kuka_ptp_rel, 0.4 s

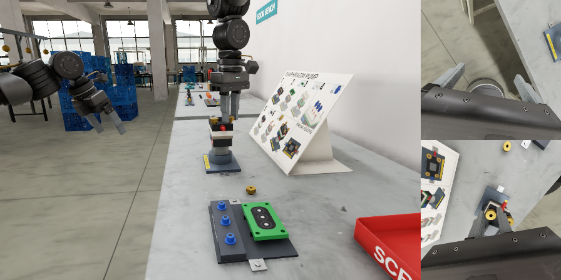R joints 89 15 -121 76 -59 7 -106, 580 -176 156, 0 1 -100, -98 18 0, 27. L joints -6 2 -17 121 1 -90 16, 426 157 111, 40 -11 -91, -3 -99 11, 110. Torso joints 912. Base. Camera -7 -512 298, 79 54 -29, 56 -83 -2

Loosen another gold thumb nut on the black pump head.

R: PTP_REL {A1 -4.90, A2 1.86, A3 10.90, A4 -2.32, A5 -8.15, A6 -5.94, A7 46.31}
L: PTP_REL {A1 0.06, A2 0.07, A3 -0.11, A4 -0.03, A5 -0.01, A6 -0.02, A7 0.14}
